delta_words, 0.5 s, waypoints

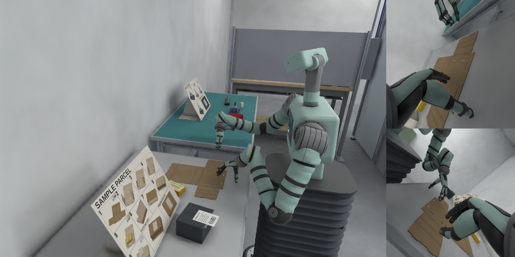R 164 700 1404, -10 91 -41, -21 -42 -88, 20, tips 13 23 105, 18 56 105, 3 55 106. L 192 748 1165, -13 99 -8, 78 5 -62, 81, tips 22 2 106, 18 -92 103, 4 -94 105. Base. Camera 787, 1 38 92, 100 -2 0

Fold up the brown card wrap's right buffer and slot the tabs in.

R left 1 down 7 close 15t501508498i500495499m501497499 L left 10 down 1 away 11 tipaway 4 ccw 4 tipright 2 close 23t490491499i499518503m500518500 B500500500
